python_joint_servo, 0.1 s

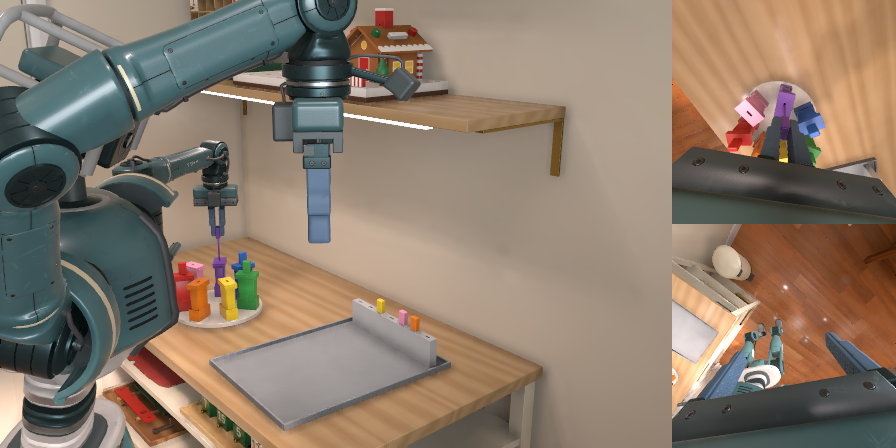R joints -16 145 44 78 -39 110 -153, 388 -283 540, 0 0 -100, 0 -100 0, 110. L joints 89 109 -86 49 -92 93 32, 98 798 191, 0 0 -100, 100 3 0, 11. Torso joints 468. Base. Camera 402 -987 737, 0 96 -28, 100 -1 -1
right.servo_j([-0.283, 2.523, 0.764, 1.355, -0.688, 1.925, -2.670])
right.gripper.move(0.110)
left.servo_j([1.547, 1.906, -1.496, 0.855, -1.602, 1.618, 0.551])
left.gripper.move(0.011)
torso.move(0.468)
base.move(0.000, 0.000, 0.000)

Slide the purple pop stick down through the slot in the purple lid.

left.servo_j([1.552, 1.907, -1.522, 0.857, -1.589, 1.601, 0.552])
left.gripper.move(0.000)
